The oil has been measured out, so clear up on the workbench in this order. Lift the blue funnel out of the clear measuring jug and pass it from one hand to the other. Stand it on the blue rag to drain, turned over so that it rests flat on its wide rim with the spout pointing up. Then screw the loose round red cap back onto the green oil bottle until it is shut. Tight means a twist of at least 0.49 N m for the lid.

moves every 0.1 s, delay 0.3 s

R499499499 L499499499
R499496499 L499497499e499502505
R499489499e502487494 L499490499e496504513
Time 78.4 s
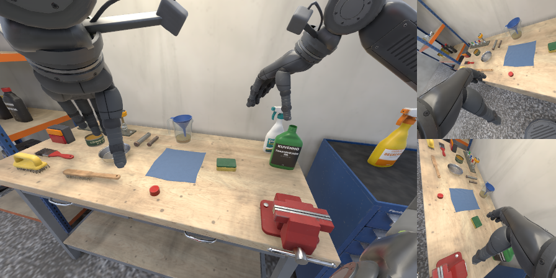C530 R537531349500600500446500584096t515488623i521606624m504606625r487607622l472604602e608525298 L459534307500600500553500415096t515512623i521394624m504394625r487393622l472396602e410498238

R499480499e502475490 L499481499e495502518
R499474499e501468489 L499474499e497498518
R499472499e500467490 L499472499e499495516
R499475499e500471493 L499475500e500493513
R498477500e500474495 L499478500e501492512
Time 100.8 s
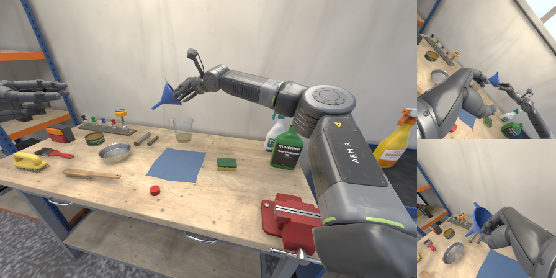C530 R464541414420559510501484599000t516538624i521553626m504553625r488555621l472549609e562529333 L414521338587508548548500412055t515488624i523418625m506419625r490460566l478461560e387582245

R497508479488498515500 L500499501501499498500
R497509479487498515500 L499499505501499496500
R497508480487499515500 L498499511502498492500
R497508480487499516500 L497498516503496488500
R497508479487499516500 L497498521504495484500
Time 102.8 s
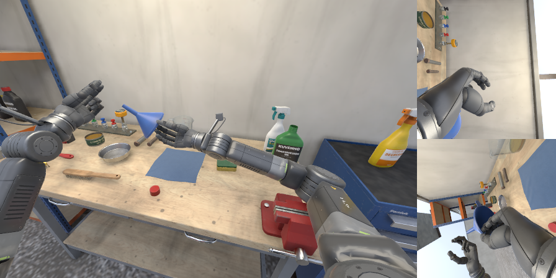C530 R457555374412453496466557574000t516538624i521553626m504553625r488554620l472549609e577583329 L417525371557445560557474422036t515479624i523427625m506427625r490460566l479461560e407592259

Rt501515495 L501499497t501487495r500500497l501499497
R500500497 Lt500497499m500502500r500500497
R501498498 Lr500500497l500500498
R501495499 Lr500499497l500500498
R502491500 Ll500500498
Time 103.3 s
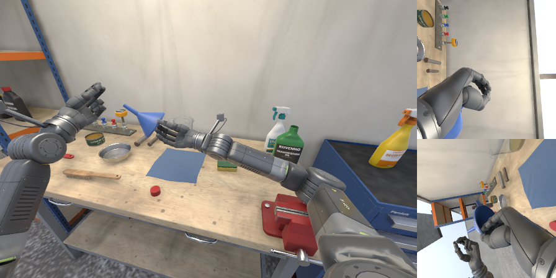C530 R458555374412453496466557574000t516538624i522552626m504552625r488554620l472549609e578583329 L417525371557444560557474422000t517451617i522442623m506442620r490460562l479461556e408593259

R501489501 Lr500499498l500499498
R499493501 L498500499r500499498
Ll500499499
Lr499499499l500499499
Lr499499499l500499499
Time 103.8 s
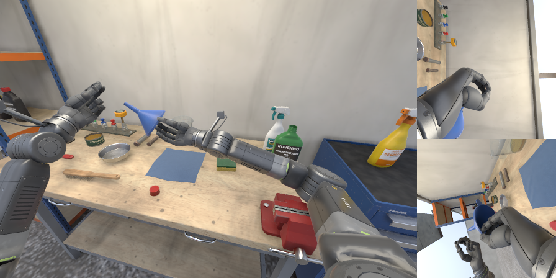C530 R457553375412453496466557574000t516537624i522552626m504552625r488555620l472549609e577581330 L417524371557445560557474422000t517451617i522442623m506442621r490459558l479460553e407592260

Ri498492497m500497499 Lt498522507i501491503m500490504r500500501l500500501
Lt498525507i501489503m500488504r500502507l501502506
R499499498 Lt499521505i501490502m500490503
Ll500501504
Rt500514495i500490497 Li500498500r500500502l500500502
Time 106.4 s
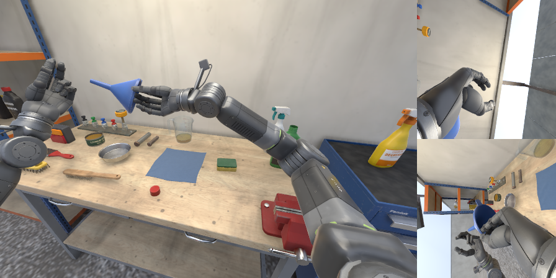C530 R446526366405475484472553580000t516537624i522552626m504552625r488555621l472549609e564565337 L401510358541415533547488413032t515477624i523430626m506429625r490460566l479461560e391581251

L523521519497509494500t500494499i500504499m500503499r500500499l500500499
L523517514498506496500t500497500i500503500m500502500r500499500l500501500
L523513508499504498500t500497500i500502500m500502500
L519510504499501499500t500502500i500500501
L513505501t500501500
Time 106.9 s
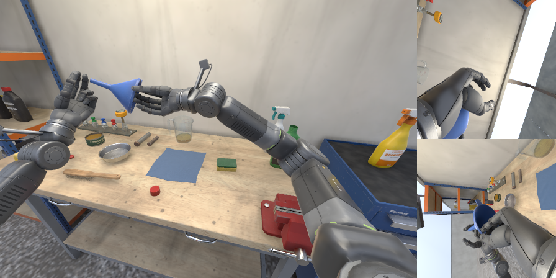C530 R446526366405475484473553580000t516537624i522552626m504552625r488555621l472549609e564565337 L408518366538413532534480408029t515476624i523431625m506431625r490460566l479461559e393578255

L509503500
Li500500499r500501500l500499500
L501499498
Ri498492497m500496498
Lt500497500i500504500m500504500
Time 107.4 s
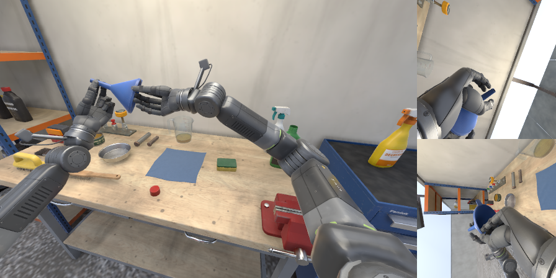C530 R446526366405475484473553580000t516537624i522552626m504552625r488555621l472549609e564565337 L417523370537413533531478407027t515474624i524432626m506433625r490459566l479462560e398582258

Li500503500m500505500
Lt500497500i500504500m500505500
Lt500497500i500504500m500505500
Lm501500500
Lt500497501i500504501m500499500
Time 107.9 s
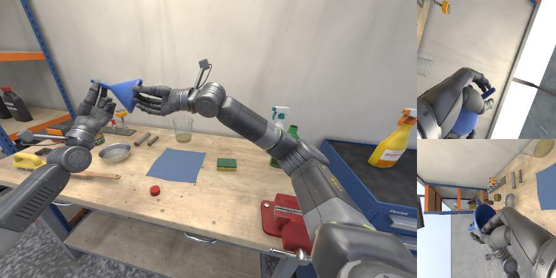C530 R446526366405475484472553580000t515537624i521551626m504552625r488555621l472549609e564565337 L417523370537413533531478407022t515472624i524435625m506436625r490460566l479461560e399582258

Lt500497500i500504500
Lt500496500i500506500
Lt500498499i500503499m500502499
Lt500491497i499506498m500505498r500499498l500500499
Rt500516494i499493497m501496498 Lt501483495i498508497m500508497r500500497l501500497
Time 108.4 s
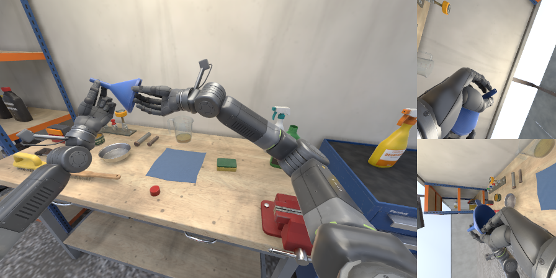C530 R446526366405475484472553580000t515537624i521551626m504552625r488555621l472549609e564565337 L417523370537413533531478407015t515469624i524439626m506437625r490460566l479461560e399582258

Lt502481494i498510496m500508497r500500497
Lr500500497l501500497
Li498511496r500500497
Lr500500497l500500498
Lm499507497r500500497l500500498
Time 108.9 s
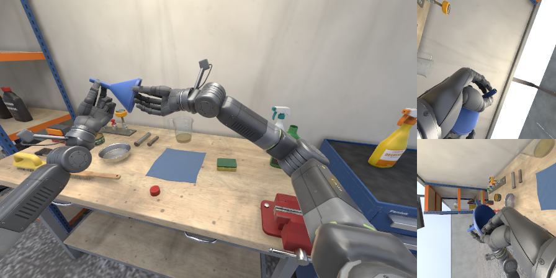C530 R446526366405475484472553580000t515537624i520551626m504552625r488555621l472549609e564565337 L417523370537413533531478407011t515467624i524441626m507440625r490460563l479461557e399582258

hold
Lr500499497l500499498
hold
hold
L499499497r500499499l500499498
hold
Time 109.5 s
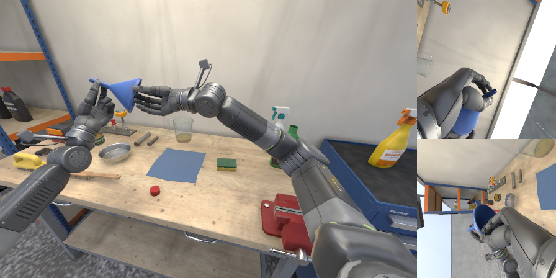C530 R446526366405475484472553580000t515537624i520551626m504551625r488555621l472549609e564565337 L417523370537413533531478407011t515467624i524441626m506440624r490460558l479460553e399582258

hold
Lr499499499
hold
Rt501514495i500496499m500498499r500500501
Rt501506498i500498499m500499499r500500501
Rt500499500i500501500m500501500r500501500
Rl500501500
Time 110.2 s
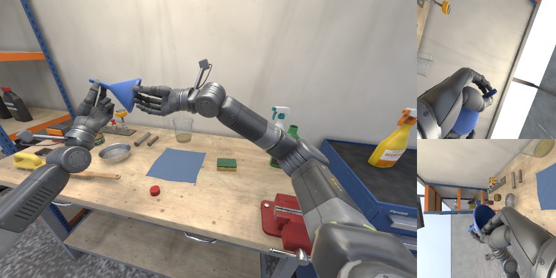C530 R446526366405475484472553580000t515537624i520551626m504551625r488555621l472549609e564565337 L417524370537413533531478407011t515467624i524441626m506440624r490458556l478459551e398582258

Rt500499500i500502501m500502500r500503500l500503500
Rt500499500i500503501m500503500r500503500l500504500
Rt500496499i499507500m500505500r500505500l500505500
Rt500491499i500515499m500510500r500509500l500515500
Rt500491500i500515500m500511501r500510500l499513500
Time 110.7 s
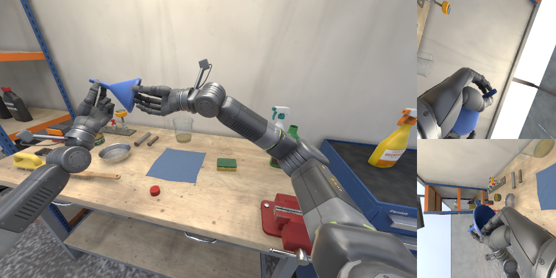C530 R446526366405475484472553580003t515534625i520552626m504553625r488557621l473550609e564565337 L417524370537413533531478407011t515467624i524441626m506440624r490458556l478459551e398582258

Rt500495500i501510499r500507501l500512500 L500498498
Rt501500500i501503500m500504500r500502501l500507500
Ri501500500
R500499498t501500500m500502500r500501500
R504499499t500496500i500503500m500505500r500504500l500504500
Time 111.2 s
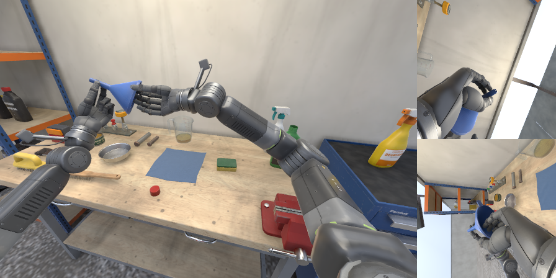C530 R446526366405475484472553580026t514526624i520568625m504566626r488568621l472567609e564565337 L417524370537413533531478407011t515467624i524441626m506440624r490458556l478459551e398582258

R509499500t500498500i500501499m500502500r500502500l500502500
R519496501500500499500t500496500i500504500m500504500r500504500l500504500 L498498498
R528491502t500497500 L496497497
R538485504498501497500i500503500 L495498497500500501500
R545483505497503493500 L495500498499500503500
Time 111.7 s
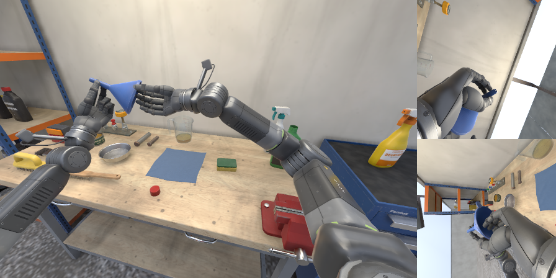C530 R449526367405475484473553580031t515524624i521569625m504570625r488571622l472572609e566565337 L417523370537413533531478407011t515467624i524441626m506440624r490458556l478459551e399582258

R549482505495505489500e529480488 L499507502498498506500
R550484505494506486500 L506516505496497510500
R552485505493507484500 L515525509495497513500
R552487505492507483500 L521530512494497516500
R552487506492507483500 L524532514494496517500
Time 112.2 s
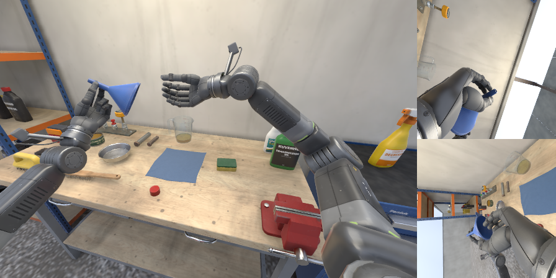C530 R470520370402485490483560578036t515521624i521573625m504573625r488573622l472575609e579559332 L416525371542416535533478408011t515467624i524441626m506440624r490458556l478459551e396580257

R552487506492507483500 L525533514493496518500
R551487506492507483500 L525533514493496518500
R550487506492508483500t500499500l500501500 L525533513494496517500
R550487506492508483500 L524533513494496517500
R549488506492507483500t500498500i500502500m500502500r500502500l500502500e496476497 L525533514493496517500
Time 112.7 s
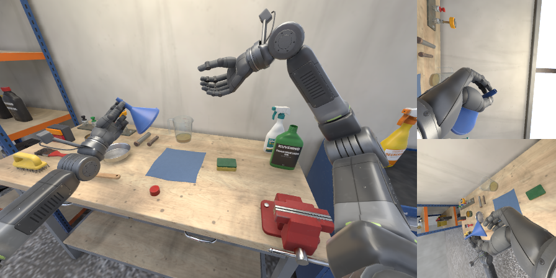C530 R497515374401514503512571570036t515521624i521573625m504573625r488573622l472575609e586550328 L428542378561436547545480413011t515467624i524441626m506440624r490458556l478459551e399581259

R549492507494506484500t500496500i500504500m500504500r500504500l500504500 L525532514493495518500
R548498508497505485500t500498500i500502500m500502500r500502500l500502500 L526532514494496517500
R547509509501503488500t500495500i500505500m500505500r500505500l501505500e513499491 L526533514494496517500
R547518510505500490500t500498500i500501500m500502500r500501500l501502500e523510487 L526533514493496517500
R547526510509497493500t500494500i500506500m500506500r500506500l500506500e531520483 L526532514493496517500
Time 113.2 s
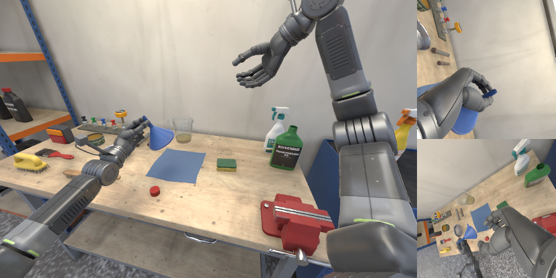C530 R523512379410542510540572558042t515518624i521575625m504575625r488576622l472578609e585539327 L441561387573462558557486419011t515467624i524441626m506440624r490458556l478459551e406586263

R546530510511495494500t500499500i500501500m500501500r500501500l500501500 L527532514493496517500
R546532510511494495500t500494500i500506500m500506500r500506500l500505500 L524533512494496516500e531506510
R546532509511494495500t500499500i500501500m500501500r500501500l500501500 L520534510495496513500e527503508
R545531509512494495500t500494500i500506500m500506500r500506500l500506500 L512532507497497509500e521501506
R545532509512495494500t500499500i500501500m500501500r500501500l500501500 L508532503498498506500e518502504
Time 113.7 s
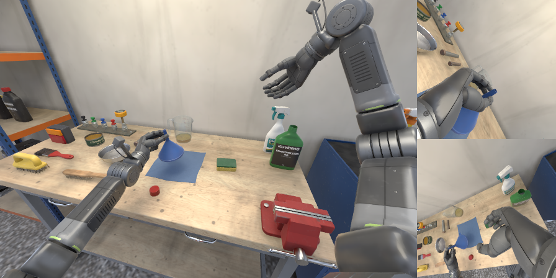C530 R547524385416553513547558567052t515514624i521580625m504580625r488581622l473583609e596545320 L454579395575492565565495424011t515467624i524441626m506440624r490458556l478459551e420591268

R545532510511495494500t500494500i500506500m500506500r500506500l501502500 L503528500e514503502
R546531509511494495500t500499500i500501500m500501500r500501500l500499500 L501523499e511502502
R546532509511494495500t500494500i500506500m500505500r500506500l499507498 L499516499
R547532510512495495500t500499500i500501500m500501500r500501500l499504499 L499511499
R546532510512495495500t501494500i500506500m500506500r500506500l500507497 L499506498
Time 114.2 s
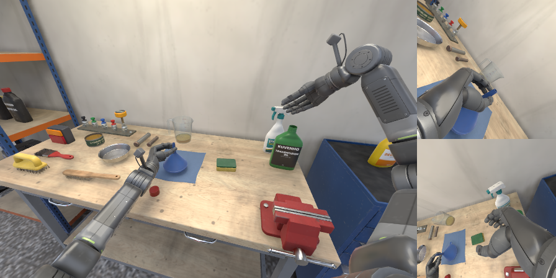C530 R570541391420558515544539581064t515508624i521587625m504587626r487587622l473586610e610555305 L459596398573504568568500427011t515467624i524441626m506440624r490458556l478459551e429593270

R546532509512495495500t501499500i500501500m500501500r500501500l500502499 L500504498
R545532509511494495500t500494500i500506500m500506500r500506499l500506498
R544532510511494494500t500489500i500510500m500510500r500510499l500507497
R542530510511495494500t500490500r500509500
R536525508510496495500l499507497
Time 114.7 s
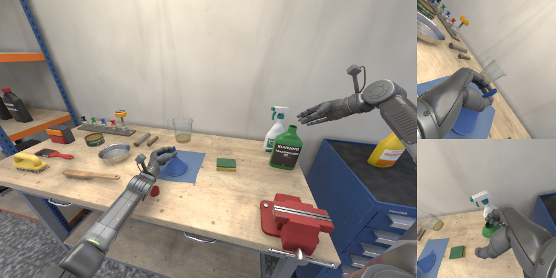C530 R594558397423561519537518591073t515503624i521591626m504591626r487592622l473590609e617558294 L459601398573504568568500427011t516467624i524441626m506440624r490458556l478459551e432594271

R526518506507497497500
R517512503504498498500
R508505501502499498500
R502501500
Rl500501500 L499501499
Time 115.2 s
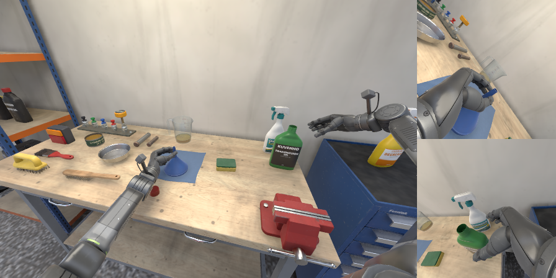C530 R613572401425563523530502595094t515492624i521602625m504601626r487602622l472600605e617559294 L459601398573504568568500427011t516467624i524441626m506440624r490458556l478459551e432594271

hold
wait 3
R497498499
hold
hold
hold
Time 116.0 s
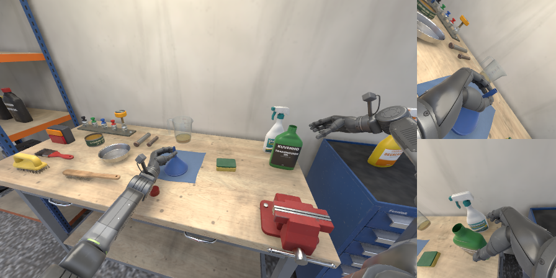C530 R614573402426563523530500595094t515492624i521602626m504601626r487602622l472599605e616559295 L459601398573504568568500427011t516467624i524441626m506440624r490458556l478459551e432594271

L499499499500500500500
hold
hold
hold
hold
hold
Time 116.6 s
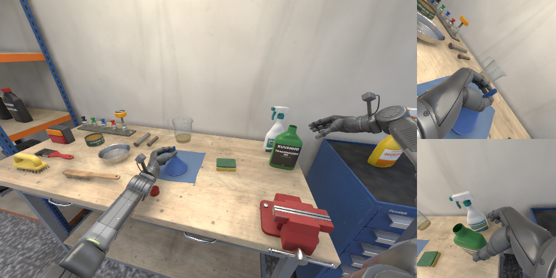C530 R614573402426563523530500595094t515492624i521602626m504601626r487602622l472599605e616559295 L459601398573504568568500427011t516467624i524441626m506440624r490458556l478459551e432594271

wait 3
Lt500489497i499506498m500504498
Lt500498500i500501500m500501500
Lt500501500i500499500m500499500
Lt500501500i500499500m500499500
Lt500502500i500498500m500498500
Lt500502500i500498500m500497500
Lt500506500i500492500m500493500r500501502l500501502
Lm500495500r500501503l500501503
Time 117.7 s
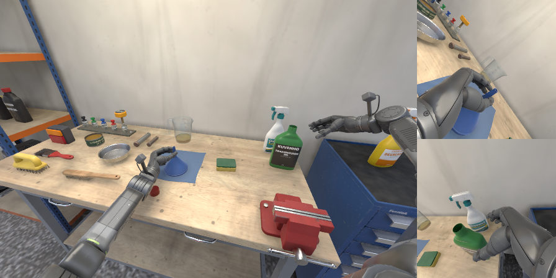C530 R614573402426563523530500595094t515492624i521602626m504601626r487602622l472599605e616559295 L459601398573504568568500427015t516469625i524439626m506438625r490458556l478459551e432594271

Li500495499r500501507l501502506
Lt499501500r500501506l500500504
Ll500500502
Lm500499500r500500502l500500502
R497500499 L498498498t500503500i500498501m500497501r500500502
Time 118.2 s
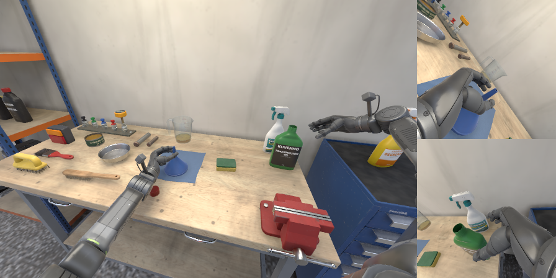C530 R614573402426563523530500595094t515492624i521602626m504601626r487602622l472599605e616559295 L459601398573504568568500427028t516475625i524432625m506432625r490459561l478460555e432594270

R493506500501500501500 L495497495r500500502
R488514502501501502500t500505500i500496500m500496500r500496500l500498501 L490495490t500504500i500497500m500496500l501500501
R481523504501501503500t500507502i500497501m500499500 L484490484t500502500l501500501
R474528505501501503500t500501500i500500499r500500499 L480486480499501502500
R471527506501501502500t500503500i500497500m500496500r500496500l500496502 L479485480497501505500
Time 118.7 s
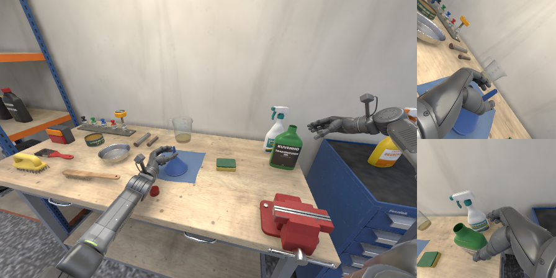C530 R612575402426563523530500595094t515493624i521601626m504601626r487602622l472599605e617559294 L458601397573504568568500427033t515478625i524429626m506429626r490460565l478460558e431594270

R472524507t500506499i500493499m500491500r500495500l500496502 L482486483495502508500e460483491
R473521507t500502500i500499500m500499500l500499500 L488489487493503511500e463469497
R477517507t500512501i500494501m500498500r500495500l500498501 L492492491491503514500e468459502
R483512505t500501500i500497500m500496500l500498501 L495494493490503516500e476453505
R489507502t500505499i500492499m500490499r500492500l500495501 L496495494489503517500
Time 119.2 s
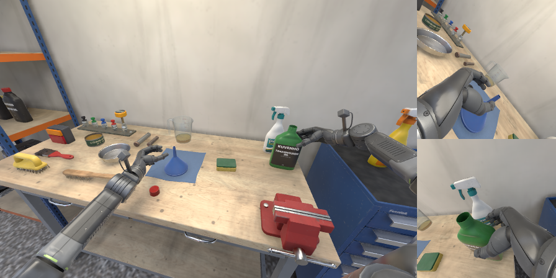C530 R600588406424560525531500595078t515501625i521594626m504593626r487595622l473594608e618560293 L449595389573513567567502426036t515479625i524428625m506427625r490460566l479460559e414596263

Rt500505499i500492499m500488500r500488500l500490501 L496494494490503517500
Rt500508499i500489500m500488500r500488500l500488500 L496494494490504517500
Rt500510500i500488500m500488500r500488500l499489500 L496495494489504517500
Rt500499500i500488500m500495500r500499500l500489500 L496494495489503518500
Rt500506500i500498500m500499500r500499500l500499500 L497495494489503517500
